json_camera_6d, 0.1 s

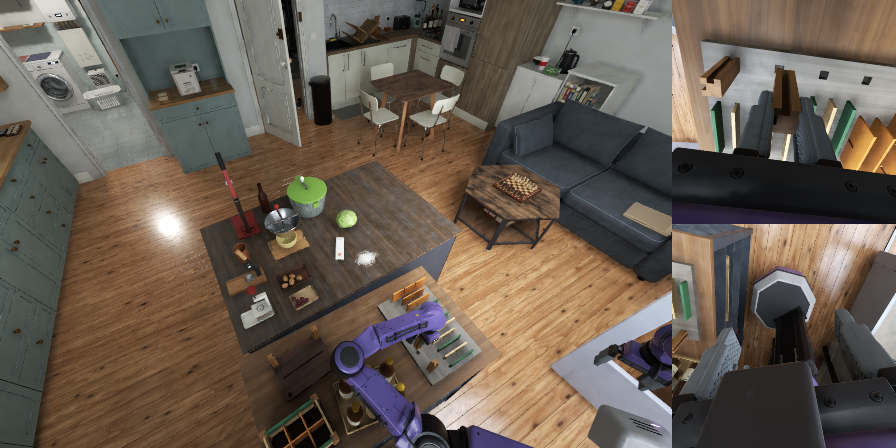R 815 424 802, 3 68 73, 77 45 -45, 94. L 337 455 1110, 4 68 73, -42 -66 63, 23. Base. Camera 1315, -3 -68 -73
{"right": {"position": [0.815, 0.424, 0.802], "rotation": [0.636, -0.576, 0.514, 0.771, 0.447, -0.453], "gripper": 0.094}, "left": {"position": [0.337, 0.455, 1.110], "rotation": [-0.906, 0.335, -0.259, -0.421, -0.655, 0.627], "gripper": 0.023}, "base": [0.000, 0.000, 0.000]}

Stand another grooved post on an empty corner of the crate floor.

{"right": {"position": [0.814, 0.424, 0.802], "rotation": [0.636, -0.576, 0.514, 0.771, 0.446, -0.454], "gripper": 0.094}, "left": {"position": [0.287, 0.451, 1.097], "rotation": [-0.970, 0.198, -0.139, -0.239, -0.705, 0.667], "gripper": 0.000}, "base": [0.000, 0.000, 0.000]}
